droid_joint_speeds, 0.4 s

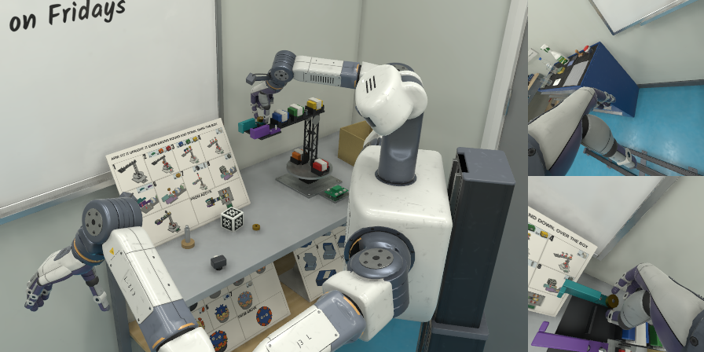R joints 29 105 -26 94 76 -67 51, 446 -658 293, 0 0 -100, 67 -74 0, 17, tips 11 24 125, 18 68 126, 7 44 74, -10 41 66, -22 41 60. L joints 80 55 -52 100 65 -91 36, 599 309 332, 0 0 -100, -100 0 0, 96, tips 15 12 123, 21 -106 124, 4 -106 125, -13 -107 122, -28 -104 102. Torso joints 630. Base. Camera 122 1047 1039, 16 -86 -48, -98 -19 1

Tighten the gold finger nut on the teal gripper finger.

[0.00, 0.00, 0.00, 0.00, 0.00, 0.00, 0.00, 1.00, -0.010, 0.030, 0.001, 0.013, -0.028, -0.002, 0.000, 0.000, 0.000, 0.000, 0.000, 0.000, 0.000, 0.000, 0.000, 0.00, 0.00, 0.00, 0.00, 0.00, 0.00, 0.00, 0.00, 0.000, 0.000, 0.000, 0.000, 0.000, 0.000, 0.000, 0.000, 0.000, 0.000, 0.000, 0.000, 0.000, 0.000, 0.000, 0.000, 0.000, 0.000, 0.000]
